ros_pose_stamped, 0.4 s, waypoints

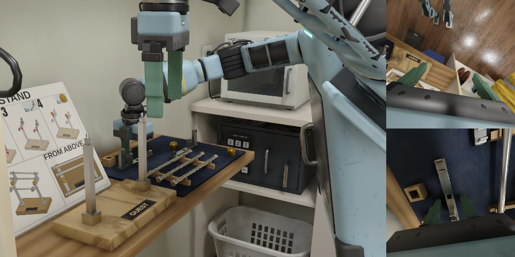R 550 -343 21, 0 0 -100, -94 34 0, 44. L 321 206 334, 0 0 -100, 0 100 0, 110. Base. Camera 181 787 462, 16 -95 -28, -98 -17 2
right_pose: {position: {x: 0.5498, y: -0.3429, z: 0.0210}, orientation: {x: 0.576, y: -0.817, z: -0.001, w: 0.001}}
right_gripper: {position: 0.0445}
left_pose: {position: {x: 0.3214, y: 0.2057, z: 0.3339}, orientation: {x: 0.001, y: -1.000, z: 0.000, w: 0.000}}
left_gripper: {position: 0.1100}
base: {forward: 0.0000, left: 0.0000, turn_left: 0.000}

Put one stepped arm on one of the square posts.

right_pose: {position: {x: 0.5498, y: -0.3422, z: 0.0209}, orientation: {x: 0.576, y: -0.817, z: -0.001, w: 0.000}}
right_gripper: {position: 0.0045}
left_pose: {position: {x: 0.3215, y: 0.2059, z: 0.3339}, orientation: {x: 0.001, y: -1.000, z: 0.000, w: 0.000}}
